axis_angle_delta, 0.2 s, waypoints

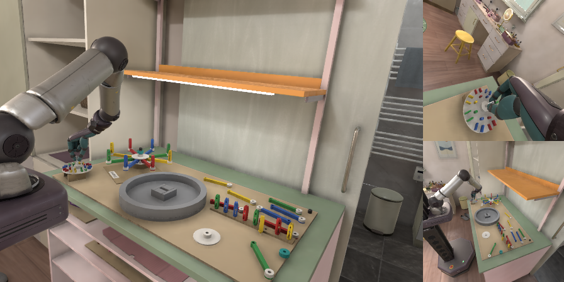R 459 324 86, -4 6 -100, -50 86 7, 0, tips 15 40 124, 17 57 126, 6 44 72, -10 40 63, -21 39 57. Base. Camera -212 -633 483, 86 45 -26, 48 -87 8

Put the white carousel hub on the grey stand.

position: 0.0 0.0 0.0; thumb: 0.2 1.5 -0.6; index: 0.2 -1.5 -0.6; middle: 0.0 0.0 -0.3; ring: 0.0 0.0 -0.2; little: 0.1 0.1 -0.3
